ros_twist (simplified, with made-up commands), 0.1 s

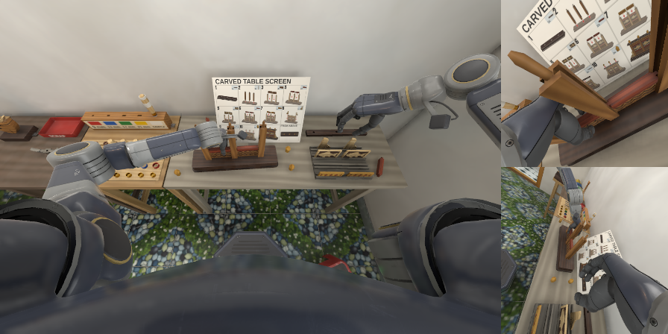R 444 -309 308, 3 9 -100, 37 92 9, 30, tips 15 24 124, 24 70 126, 6 69 126, -10 40 66, -21 39 60. L 513 117 104, -8 0 -100, -99 -8 8, 30, tips 15 -24 124, 24 -69 125, 6 -69 125, -10 -40 63, -21 -39 58. Base. Head 0 62. Camera 98 -1 715, 47 0 -88, 0 -100 0

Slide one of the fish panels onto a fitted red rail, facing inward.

right_twist: {linear: {x: 0.000, y: 0.000, z: 0.000}, angular: {x: 0.00, y: 0.00, z: 0.00}}
right_gripper: {position: 0.030}
right_thumb: {thumb_x: 0.000, thumb_y: 0.000, thumb_z: 0.000}
right_index: {index_x: 0.000, index_y: 0.000, index_z: 0.000}
right_middle: {middle_x: 0.000, middle_y: 0.000, middle_z: 0.000}
right_ring: {ring_x: 0.000, ring_y: 0.000, ring_z: 0.000}
right_little: {little_x: 0.000, little_y: 0.000, little_z: 0.000}
left_twist: {linear: {x: -0.001, y: 0.001, z: 0.042}, angular: {x: 0.00, y: 0.00, z: 0.00}}
left_gripper: {position: 0.030}
left_thumb: {thumb_x: 0.000, thumb_y: 0.000, thumb_z: 0.000}
left_index: {index_x: 0.000, index_y: 0.000, index_z: 0.000}
left_middle: {middle_x: 0.000, middle_y: 0.000, middle_z: 0.000}
left_ring: {ring_x: 0.000, ring_y: 0.000, ring_z: 0.000}
left_little: {little_x: 0.000, little_y: 0.000, little_z: 0.000}
cmd_vel: {linear: {x: 0.000, y: 0.000}, angular: {z: 0.00}}
head: {pan: 0.00, tilt: 0.00}
